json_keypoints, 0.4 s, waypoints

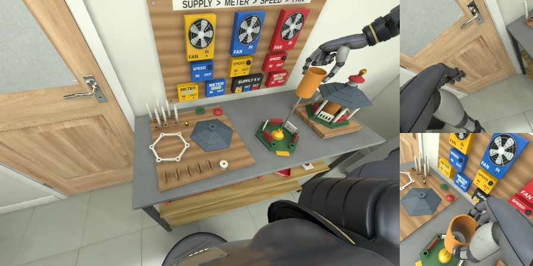R 405 -600 341, -7 30 -95, 97 24 0, 36, tips 15 11 125, 15 79 125, 7 45 63, -10 43 56, -22 42 51. L 421 340 312, 0 0 -100, -100 0 0, 96, tips 15 12 123, 21 -106 124, 4 -106 125, -13 -107 122, -28 -104 102. Base. Camera 121 -32 599, 59 -27 -76, -41 -91 0
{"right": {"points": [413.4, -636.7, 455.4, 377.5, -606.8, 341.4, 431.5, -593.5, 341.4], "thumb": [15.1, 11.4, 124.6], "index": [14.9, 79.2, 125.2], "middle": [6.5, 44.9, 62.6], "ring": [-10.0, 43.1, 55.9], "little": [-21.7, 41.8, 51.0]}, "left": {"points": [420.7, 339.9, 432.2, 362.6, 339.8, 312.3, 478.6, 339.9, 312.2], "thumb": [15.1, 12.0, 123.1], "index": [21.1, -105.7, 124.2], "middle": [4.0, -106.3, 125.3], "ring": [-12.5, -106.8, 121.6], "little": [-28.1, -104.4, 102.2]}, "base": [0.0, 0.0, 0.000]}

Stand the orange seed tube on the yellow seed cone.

{"right": {"points": [415.5, -638.9, 311.3, 386.2, -606.0, 197.9, 425.7, -596.2, 197.8], "thumb": [15.9, 24.2, 123.6], "index": [16.0, 67.5, 124.5], "middle": [6.6, 45.0, 62.5], "ring": [-10.1, 43.4, 55.7], "little": [-21.1, 40.9, 51.7]}, "left": {"points": [420.5, 339.7, 432.3, 362.6, 339.7, 312.2, 478.6, 339.7, 312.3]}, "base": [-0.1, 0.0, 0.000]}
